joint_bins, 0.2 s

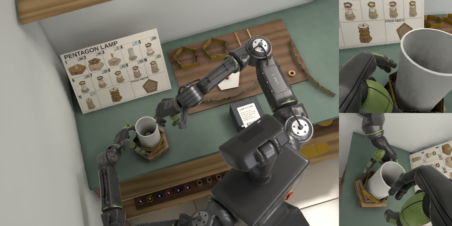R joints 102 29 -89 114 75 -70 57, 436 8 243, -5 0 -100, 83 55 -4, 24, tips 15 27 125, 24 66 125, 6 66 125, -10 40 66, -21 39 60. L joints 59 43 -66 84 101 -47 9, 535 100 93, -29 -56 -78, -89 46 0, 96, tips 15 10 124, 24 -103 125, 6 -103 125, -10 -41 65, -22 -39 59. Torso joints 391. Base. Camera -182 429 1740, 38 -27 -88, -71 -70 -9

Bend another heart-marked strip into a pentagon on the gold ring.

125 158 129 150 130 128 119 64 128 128 128 128 128 128 128 128 128 128 128 128 128 128 128 135 131 134 122 136 115 123 254 128 128 128 128 128 128 128 128 128 128 129 129 128 128 128 128 128 128 128
